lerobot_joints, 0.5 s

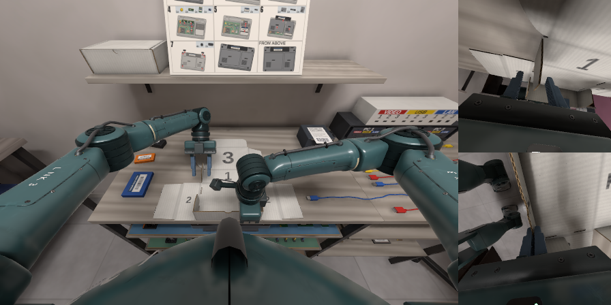R joints 78 26 -99 123 73 -85 8, 308 -49 854, 1 0 -100, 100 1 1, 3. L joints 77 10 -94 45 108 -108 38, 465 104 853, -63 -1 -78, 0 -100 0, 46. Torso joints 384. Base. Head 0 45. Camera 111 0 1314, 71 0 -71, 0 -100 0
{"right_j1.pos": 78.2, "right_j2.pos": 25.8, "right_j3.pos": -98.6, "right_j4.pos": 122.7, "right_j5.pos": 72.8, "right_j6.pos": -84.7, "right_j7.pos": 8.3, "right_grip.pos": 3, "left_j1.pos": 76.5, "left_j2.pos": 9.9, "left_j3.pos": -93.5, "left_j4.pos": 45.3, "left_j5.pos": 108.0, "left_j6.pos": -108.0, "left_j7.pos": 37.7, "left_grip.pos": 42, "t1.pos": 384.1, "forward.pos": 0.0, "left.pos": 0.0, "turn_left.pos": 0.0, "pan.pos": 0.1, "tilt.pos": 45.0}

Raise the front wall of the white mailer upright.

{"right_j1.pos": 77.8, "right_j2.pos": 24.9, "right_j3.pos": -99.1, "right_j4.pos": 124.9, "right_j5.pos": 72.6, "right_j6.pos": -85.0, "right_j7.pos": 11.7, "right_grip.pos": 0, "left_j1.pos": 76.1, "left_j2.pos": 6.8, "left_j3.pos": -94.2, "left_j4.pos": 38.4, "left_j5.pos": 106.9, "left_j6.pos": -108.7, "left_j7.pos": 33.1, "left_grip.pos": 42, "t1.pos": 383.3, "forward.pos": 0.0, "left.pos": 0.0, "turn_left.pos": 0.0, "pan.pos": 0.2, "tilt.pos": 44.9}
